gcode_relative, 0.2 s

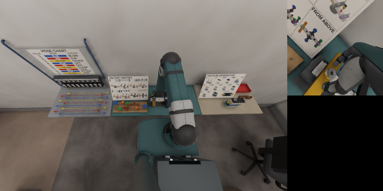R 470 61 103, -21 -2 -98, 97 11 -21, 30, tips 15 16 124, 15 78 125, 7 43 74. Head 0 62. Camera 4 173 1037, 47 0 -88, 0 -100 0

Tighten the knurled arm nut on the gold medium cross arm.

G91 G1 X1.2 Y-0.6 Z-5.0 A0.8 B-6.8 C0.0 S30.3
